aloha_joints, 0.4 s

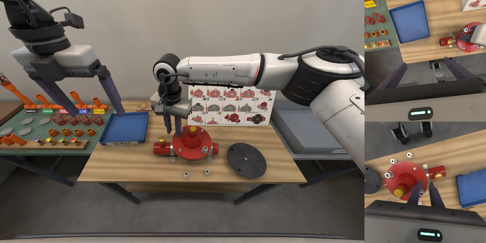R joints 96 5 -97 81 -83 84 97, 454 36 164, 0 0 -100, 37 93 0, 27. L joints 135 51 -117 108 -62 91 -130, 409 250 319, 0 0 -100, -1 -100 0, 128. Torso joints 396. Base. Head 0 48. Camera 149 0 563, 67 0 -74, 0 -100 0
[2.351, 0.887, -2.039, 1.884, -1.080, 1.592, -2.263, 1.00, 1.677, 0.084, -1.702, 1.410, -1.444, 1.472, 1.694, 0.21, 0.396, 0.000, 0.000, 0.000, 0.001, 0.837]

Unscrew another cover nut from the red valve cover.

[2.351, 0.888, -2.039, 1.884, -1.080, 1.593, -2.264, 1.00, 1.648, 0.105, -1.744, 1.293, -1.452, 1.436, 2.186, 0.21, 0.396, 0.000, 0.000, 0.000, 0.000, 0.837]
